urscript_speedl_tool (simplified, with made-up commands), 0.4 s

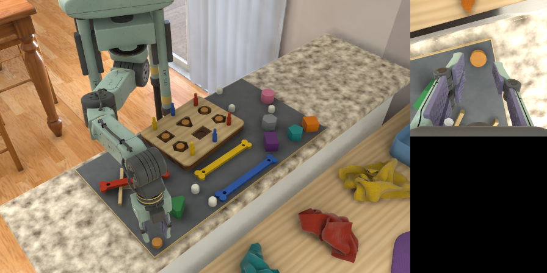R -128 883 597, 0 100 0, -89 0 -46, 39. Base. Camera 954, 0 68 74, 100 0 0

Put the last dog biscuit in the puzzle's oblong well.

speedl(in_tool([0.002, 0.001, 0.082, 0.00, 0.00, 0.00]), a=5)
rq_move(171)
set_base([0.000, 0.000, 0.000])
